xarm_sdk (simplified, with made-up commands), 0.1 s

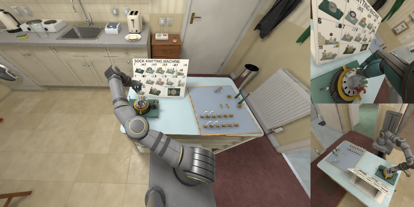R 491 292 172, 0 0 -100, 41 -91 0, 0, tips 12 35 105, 14 45 106, 6 37 53. Base. Camera 12 162 696, 58 1 -81, 2 -100 0
arm.set_servo_cartesian([491.4, 292.3, 171.8, 179.9, 0.2, 24.0])
arm.set_gripper_position(0)
arm.move_thumb(12.4, 34.8, 104.5)
arm.move_index(13.6, 45.2, 105.6)
arm.move_middle(5.6, 37.4, 52.8)
base.move(0.0, 0.0, 0.0)

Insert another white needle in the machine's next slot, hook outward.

arm.set_servo_cartesian([492.2, 292.1, 169.5, 179.9, 0.3, 23.7])
arm.move_thumb(13.3, 43.5, 101.1)
arm.move_index(14.7, 37.3, 102.3)
arm.move_middle(5.6, 36.9, 53.4)
base.move(0.0, 0.1, 0.0)
